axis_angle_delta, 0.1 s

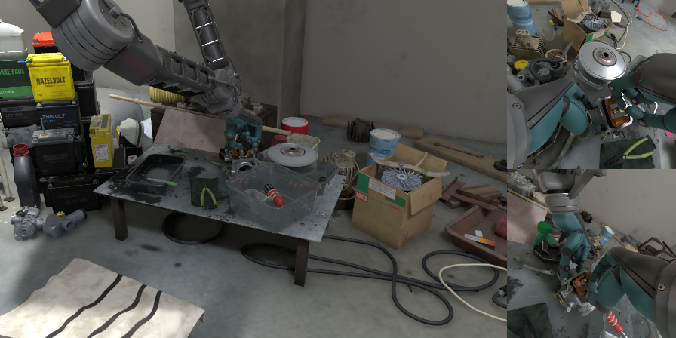R 488 18 98, 1 0 -100, 77 64 1, 0, tips 18 38 105, 19 54 108, 6 43 71, -10 41 63. L 480 67 59, -28 -69 -66, -89 -8 46, 18, tips 14 -24 125, 15 -68 125, 7 -45 63, -10 -43 56. Base. Camera 459 -1126 639, 4 89 -46, 100 -4 2

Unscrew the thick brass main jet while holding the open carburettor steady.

right position: -0.4 -0.1 -0.5; rotation: 0.02 0.05 1.00 12.3; thumb: 0.0 0.3 0.0; index: 0.1 -0.6 -0.3; middle: 0.0 0.0 0.0; ring: 0.0 0.0 0.0
left position: -0.3 -0.1 0.0; rotation: -0.81 0.18 -0.57 0.1; gripper: 0.3; thumb: 0.1 -0.9 -0.2; index: 0.1 0.9 -0.2; middle: 0.0 0.0 0.0; ring: 0.0 0.0 0.0
